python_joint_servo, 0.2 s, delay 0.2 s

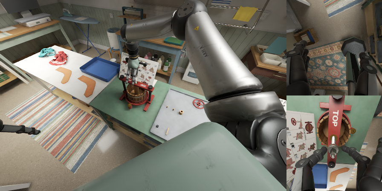R joints 112 16 -134 66 -63 34 2, 681 -215 1111, 0 0 -100, -74 67 0, 36, tips 0 -27 145, 23 102 130, 0 26 146, -23 102 130. L joints -19 133 22 128 -73 26 -111, 406 380 1217, -6 20 -98, 23 -95 -21, 126, tips 0 76 145, 23 -74 147, 0 -74 147, -23 -74 147. Torso joints 874. Base. Head -24 52. Camera 139 -44 1597, 55 -24 -80, -41 -91 0
right.servo_j([1.962, 0.272, -2.335, 1.151, -1.102, 0.586, 0.039])
right.gripper.move(0.036)
right.move_thumb(0.000, -0.027, 0.145)
right.move_index(0.023, 0.102, 0.130)
right.move_middle(0.000, 0.026, 0.146)
right.move_ring(-0.023, 0.102, 0.130)
left.servo_j([-0.324, 2.317, 0.389, 2.232, -1.282, 0.446, -1.930])
left.gripper.move(0.126)
left.move_thumb(0.000, 0.076, 0.145)
left.move_index(0.023, -0.074, 0.147)
left.move_middle(0.000, -0.074, 0.147)
left.move_ring(-0.023, -0.074, 0.147)
torso.move(0.874)
base.move(0.000, 0.000, 0.000)
head.move(-0.418, 0.907)

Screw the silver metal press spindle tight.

right.servo_j([1.965, 0.276, -2.340, 1.159, -1.092, 0.581, -0.856])
right.move_thumb(0.000, -0.028, 0.145)
right.move_index(0.023, 0.102, 0.129)
right.move_middle(0.000, 0.027, 0.146)
right.move_ring(-0.023, 0.102, 0.129)
left.servo_j([-0.326, 2.317, 0.389, 2.233, -1.281, 0.445, -1.929])
